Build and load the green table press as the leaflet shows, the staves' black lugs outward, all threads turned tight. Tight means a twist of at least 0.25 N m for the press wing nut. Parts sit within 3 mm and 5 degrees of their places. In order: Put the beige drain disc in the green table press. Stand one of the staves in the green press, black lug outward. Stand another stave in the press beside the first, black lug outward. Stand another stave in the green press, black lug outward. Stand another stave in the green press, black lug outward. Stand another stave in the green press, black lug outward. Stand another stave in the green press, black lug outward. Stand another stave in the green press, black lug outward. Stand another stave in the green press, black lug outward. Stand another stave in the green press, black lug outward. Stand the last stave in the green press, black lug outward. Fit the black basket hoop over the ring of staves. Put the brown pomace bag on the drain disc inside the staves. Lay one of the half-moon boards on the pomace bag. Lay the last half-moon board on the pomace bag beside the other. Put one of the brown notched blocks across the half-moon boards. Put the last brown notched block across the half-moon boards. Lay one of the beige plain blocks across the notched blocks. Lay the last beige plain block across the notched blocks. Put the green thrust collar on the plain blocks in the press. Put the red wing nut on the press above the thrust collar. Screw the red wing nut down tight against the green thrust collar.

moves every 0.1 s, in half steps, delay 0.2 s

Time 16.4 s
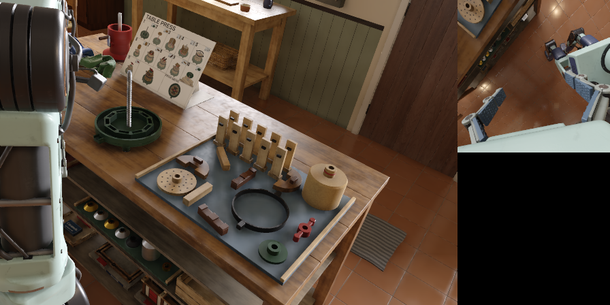C535 R430625414499600500536500407138e457538331

hold
R500496500
R500486500e500486500
R500470500e500468500
R500458500e500458500
R500450500e501458498
R500448500e501458498
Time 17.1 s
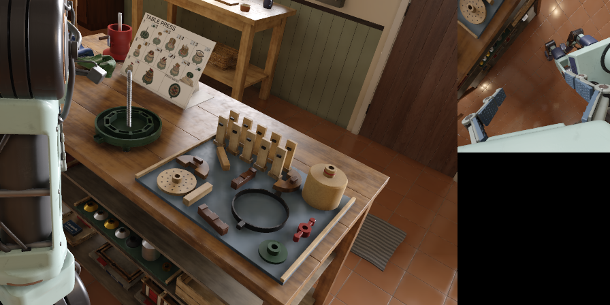C535 R430620414499600500536500407138e457534331

R500456500e500458500
R500458500e500458500
R500460500e500460500
R500462500e500460500
R500462500e499460502
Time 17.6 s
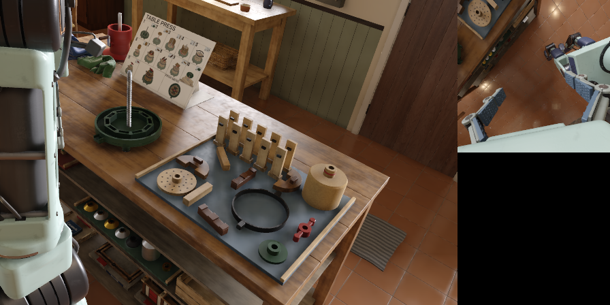C535 R430607414499600500536500407138e457523331

R500460500e500458500
R500460500e500458500
R500464500e499458502
R500478500e497464503
hold
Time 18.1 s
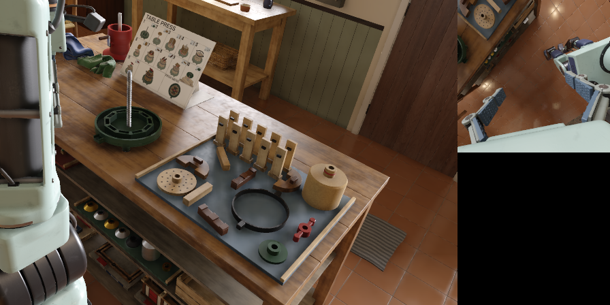C535 R430596414499600500536500407138e457510331

hold
hold
hold
hold
hold
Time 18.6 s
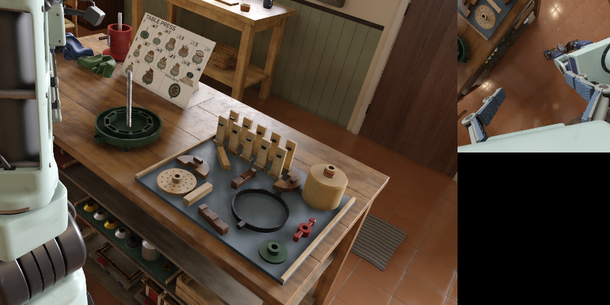C535 R430595414499600500536500407138e457507331

R501498503
R506498505500498500500
R511498509
R518498515503496499500
R522498519503494499500
R528498521503492499500
R532498526503492497500
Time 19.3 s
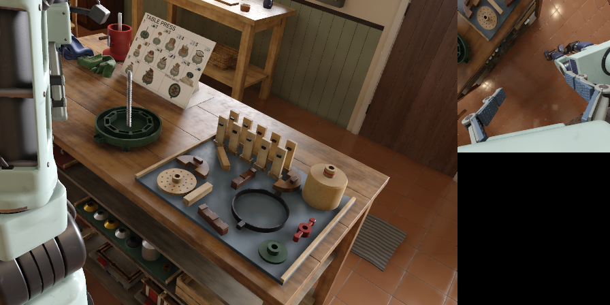C535 R432595416499600500537501407138e456507332

R540498527503490497500
R548498531503488497500
R555498534503488497500
R558500533502488495500
R565500532502486495500
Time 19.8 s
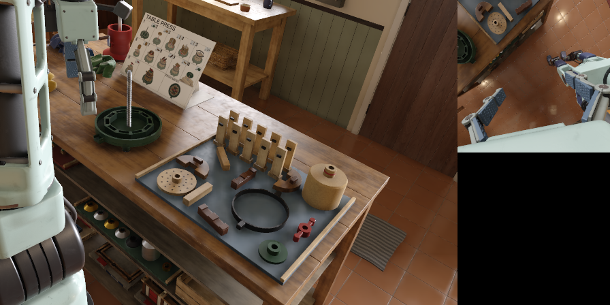C535 R442594423501600503546502411138e453507335

R572500531502484495500e496504523
R581502530502484496500e504504526
R596504531502482495500e508504530
R605506530502480496500e511504534
R599506523502482496500e514506531
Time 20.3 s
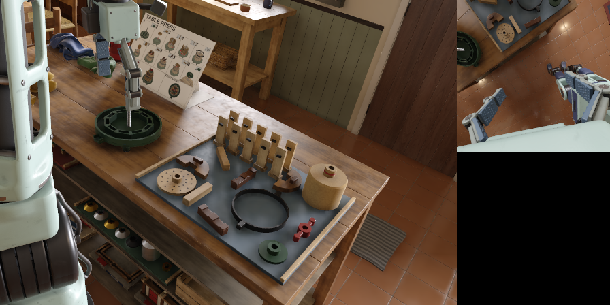C535 R459594431503600505557502418138e451508341

R598506516502484496500e518506528
R599508510502484496500e522506528
R601510505502482496500e526508525
R604512499502482496500e531508523
R606512494502484496500e535508520
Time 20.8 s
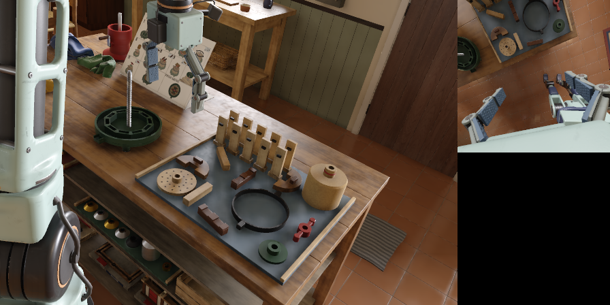C535 R487596437505600507570501429138e455510350

R604512488502484496500e536508517
R598512483501484498500e538510513
R593510479501486498500e540510509
R590510475501488498500e538508504
R585510473502488496500e537508501
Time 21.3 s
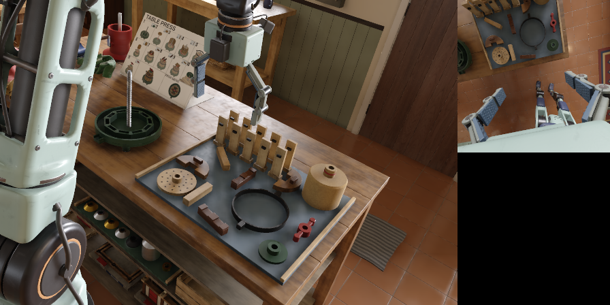C535 R515600435505600508581501441138e465512356

R579510472503488497500e536508499
R571510471503490499500e533508495
R563508472501492498500e530506496
R554506474502492496500e525504494
R546506477502494496500
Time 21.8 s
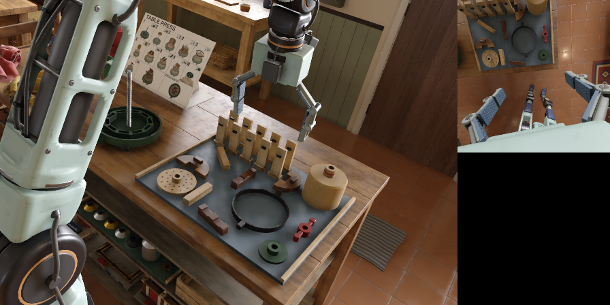C535 R537602428505599511587501451138e475515357

R535504481503496499500
R528504486503496499500
R518502490
R509500495
R503500499
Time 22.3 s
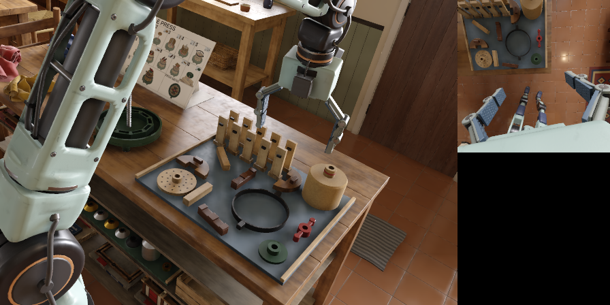C535 R549604422506599513590500456138e481516355

hold
hold
hold
B500501502
B502503508
B504508518
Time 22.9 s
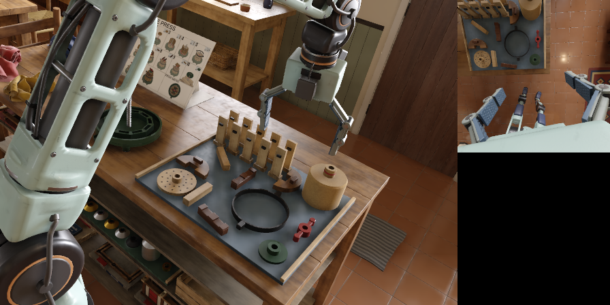C535 R550604422506599513590500456138e481516355

B506513530
B507517541
B509521550
B510525559
B511528566
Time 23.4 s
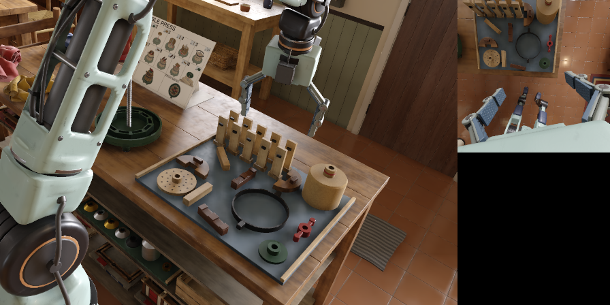C535 R536604442504599514595500468138e476516368

B512530572
B513532576
B513533577
B513533579
B512533578
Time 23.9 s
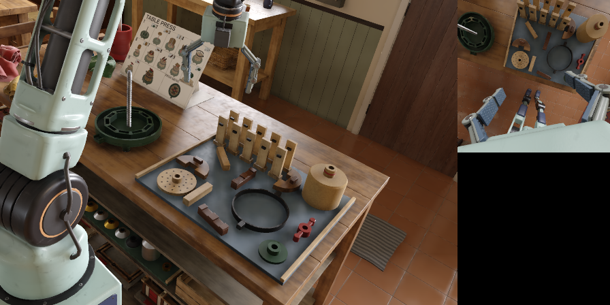C535 R503604476501599514600500491138e464516387

B512532576
B512530572
B511528567
B510525560
B509522552
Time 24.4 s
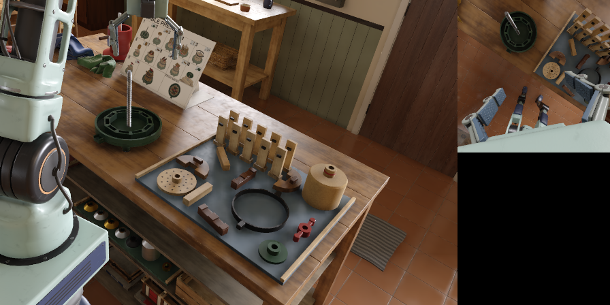C535 R454604505497599514598500520138e442516408

B508518543
B506513532
B504509521
B502504511
B504503498
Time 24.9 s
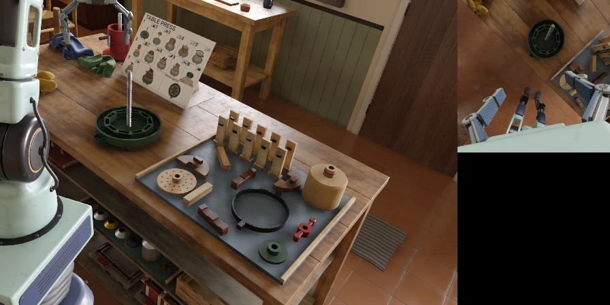C535 R423604514495599513593500536138e425516418

B513506484
B526512470
B538517458
B547520448
B553523440
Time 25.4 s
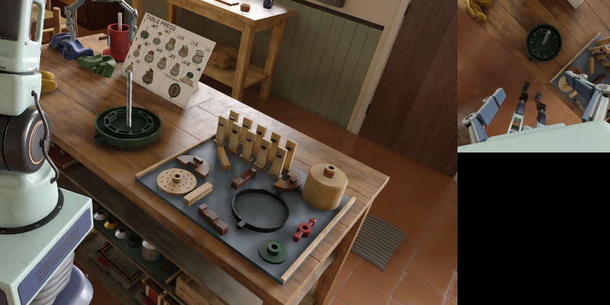C535 R428604522496599514595500531138e424516424

B556524436
B557524435
B555523438
B550522443
B542518451
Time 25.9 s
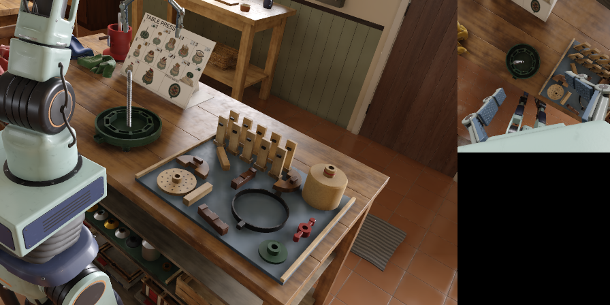C535 R460604549499599514600500508138e433516453

B534515460
B522510475
B510505488
hold
hold
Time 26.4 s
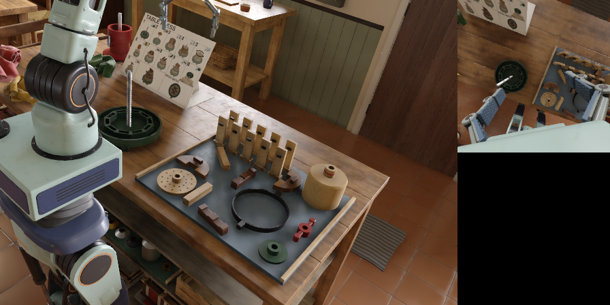C535 R483604562500599514600500493138e444516473

hold
hold
hold
hold
R504526477504488500460
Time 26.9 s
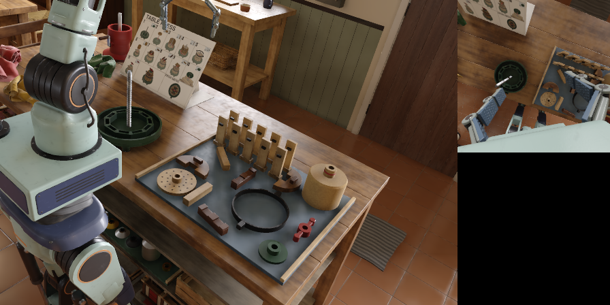C535 R483604561501599514600500493138e444516473

R507554455509472500460
R513578433514460502460
R514592421518452504460
R515600414518450504460
R514602412517448506460
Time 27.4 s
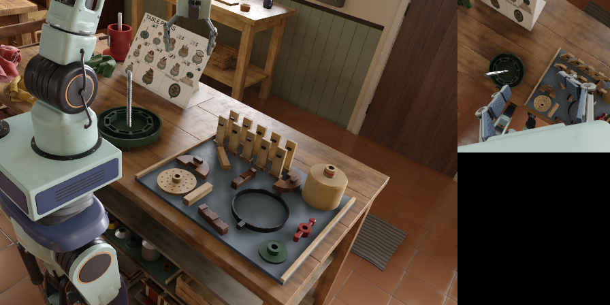C535 R485617551496598522599500516109e444514467

R514602412516448507469
R514600416516448509500
R513602414515446511500
R515600414514446513500
R516600413514448513500
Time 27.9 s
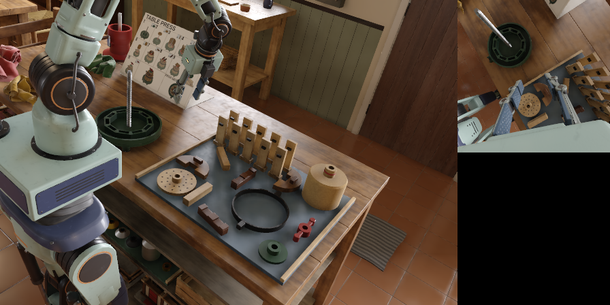C535 R489645527477592531580500559057e458516461

R516600413511448514500
R514598412509448513500
R515596414509450515500
R512578431506460511500
R510558450503470508500
